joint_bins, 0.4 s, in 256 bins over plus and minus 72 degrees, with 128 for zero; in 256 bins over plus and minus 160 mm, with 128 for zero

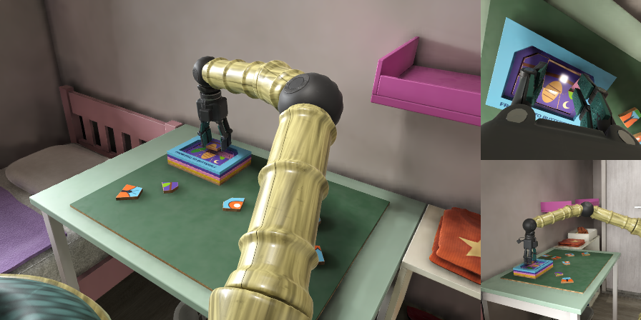R joints 115 21 53 61 -62 -79 57, 973 -195 82, 6 -9 -99, -46 -89 5, 58. Torso joints 415. Camera -114 -227 619, 87 -4 -49, -3 -100 2

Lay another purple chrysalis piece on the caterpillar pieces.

128 128 128 128 128 128 128 123 128
